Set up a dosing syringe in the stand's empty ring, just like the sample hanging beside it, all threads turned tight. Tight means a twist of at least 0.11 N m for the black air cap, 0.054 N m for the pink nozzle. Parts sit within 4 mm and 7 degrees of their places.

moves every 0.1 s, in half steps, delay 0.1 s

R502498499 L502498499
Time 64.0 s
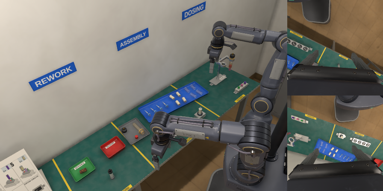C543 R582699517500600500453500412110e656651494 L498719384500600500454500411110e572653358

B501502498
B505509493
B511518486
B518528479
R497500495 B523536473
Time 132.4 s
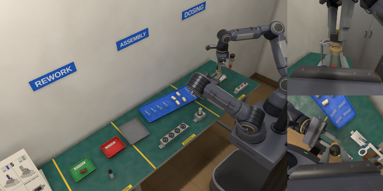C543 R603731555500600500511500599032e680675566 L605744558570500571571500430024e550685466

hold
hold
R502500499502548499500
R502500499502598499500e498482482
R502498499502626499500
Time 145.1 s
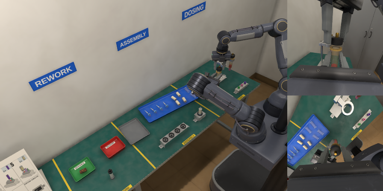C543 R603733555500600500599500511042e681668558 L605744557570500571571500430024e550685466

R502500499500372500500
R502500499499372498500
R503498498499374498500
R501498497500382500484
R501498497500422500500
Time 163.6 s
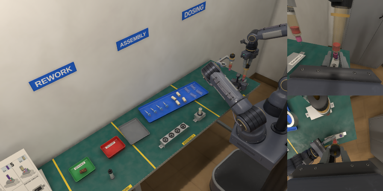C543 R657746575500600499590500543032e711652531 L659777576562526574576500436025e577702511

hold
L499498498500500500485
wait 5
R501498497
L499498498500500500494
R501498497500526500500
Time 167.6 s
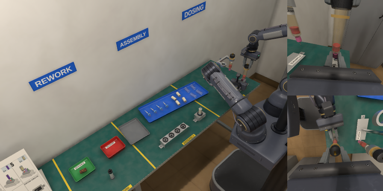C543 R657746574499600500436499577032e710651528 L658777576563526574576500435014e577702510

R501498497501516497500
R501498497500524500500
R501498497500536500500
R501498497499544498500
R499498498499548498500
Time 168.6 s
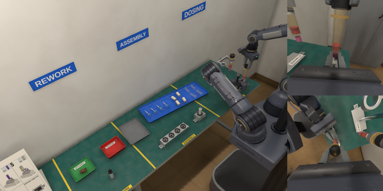C543 R657746574500600500462500592032e710651528 L658777576562526574576500435014e577702510

hold
L501498497500500500521
hold
hold
hold
hold
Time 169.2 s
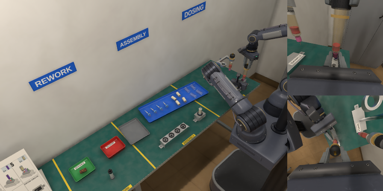C543 R657746574500600500462500592032e710651528 L659777576562526574576500435035e577701510

hold
R499494496 L498498497
R499484496 L494496492
R496470498 L490494485
R491452501 L482492476
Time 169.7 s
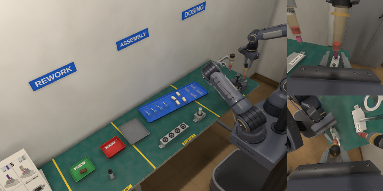C543 R657743574500600500462500592032e711651527 L658776575562526574576500435035e576701510

R482434502 L475490469
R470418505 L470486462
R458408509 L468484459
R447404514 L467484457
R439406514502500499500 L466486460
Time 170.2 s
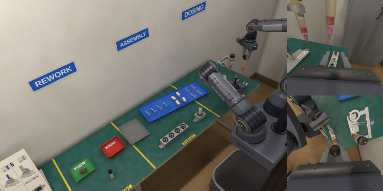C543 R647721577500600500462500592032e709651528 L649773565562526574576500435035e570696503

R438410515 L471486464
R433416515 L476488470
R432432516 L485492477
R432450516 L491496487
R430468517 L497498492
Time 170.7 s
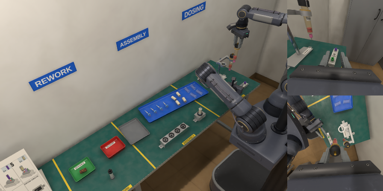C543 R630703582501600500462500592032e694652534 L644771559562526574576500435035e565693498

R434486517
R445500515
R461512509
R479522504
R493532500
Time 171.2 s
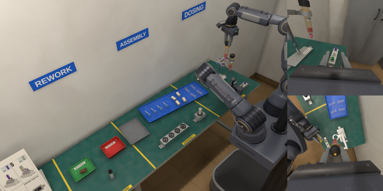C543 R619705585501600501462500592032e682655539 L644771559562526574576500435035e565693497

R499542498500500500500
R501548497
R501552497
R502554499
R502554499
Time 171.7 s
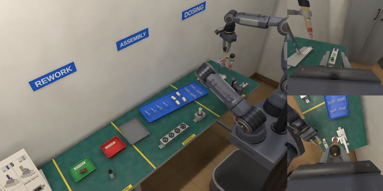C543 R619717585501600500462500592032e683655539 L644771559562526574576500435035e565693497

R502558499
R501562497
R501564497
R501558497
R502550496
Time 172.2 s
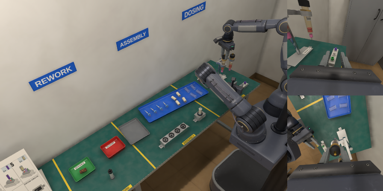C543 R619733585501600501462500592032e681656541 L644771559562526574576500435035e565693497

R502538496
R501524497
R501514497
R501508497
hold
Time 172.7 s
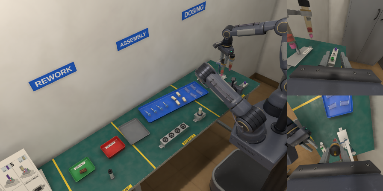C543 R619740585501600501462500592032e680657542 L644771559562526574576500435035e565693497

hold
R501500497500500500517
hold
hold
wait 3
R501494497
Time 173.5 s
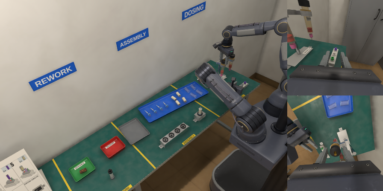C543 R619740585501600500462500592049e680657542 L644771559562526574576500435035e565693497

R501488497
R501476497
R501462497
R502450496
R506442491
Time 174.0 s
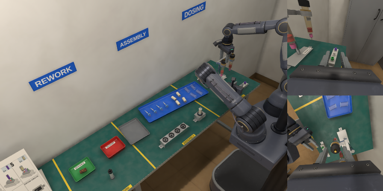C543 R619733584501600501462500592049e682656541 L644771559562526574576500435035e565693497

R512440482
R521442470
R530450461
R535460455
R532472457
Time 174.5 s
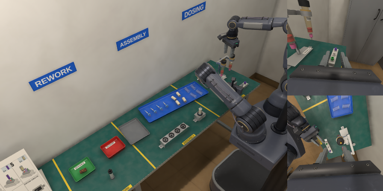C543 R625719576500600501462499592049e690653535 L645771559563526574576500435035e565693497

R524480467 L499498498
R516486480
R508494490
hold
hold
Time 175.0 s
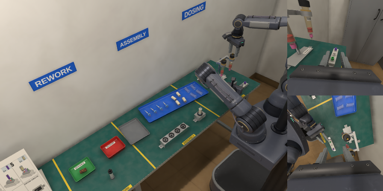C543 R628717573501600501462500592049e695651532 L644771559563526574576500435035e565693497

hold
hold
hold
hold
hold
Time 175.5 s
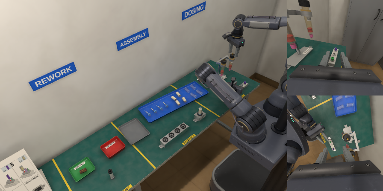C543 R628717573501600500462500592049e695651532 L644771559562526574576500435035e565693497

hold
hold
hold
hold
hold
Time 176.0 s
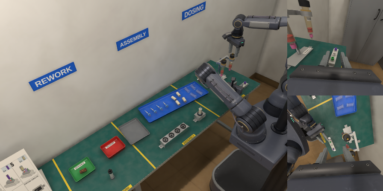C543 R628717573501600500462500592049e695651532 L644771559562526574576500435035e565693497

done
